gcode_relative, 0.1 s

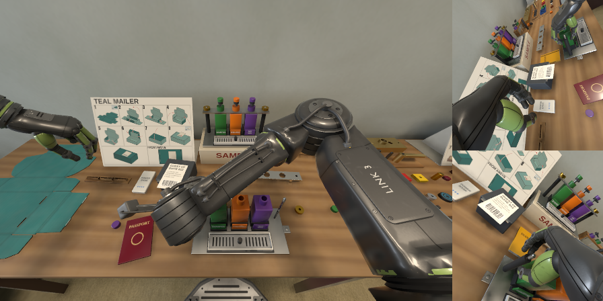R 323 86 114, 7 -1 -100, 100 0 7, 28, tips 15 25 124, 24 68 125, 6 68 125, -10 41 63, -21 39 57. L 399 399 237, 0 0 -100, -47 88 -1, 14, tips 15 -32 124, 23 -61 126, 7 -61 125, -10 -40 66, -21 -39 59. Base. Head 0 43. Camera 104 3 530, 73 0 -68, 0 -100 0

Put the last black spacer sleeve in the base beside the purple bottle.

T1 G91 G1 X-0.1 Y0.2 Z4.8 A0.0 B0.0 C0.0 S38.4
T1 M100 (thumb) 0.0 -3.1 0.0
T1 M100 (index) 0.0 2.5 0.0
T1 M100 (middle) 0.0 3.0 0.0
T1 M100 (little) -0.8 0.1 1.5
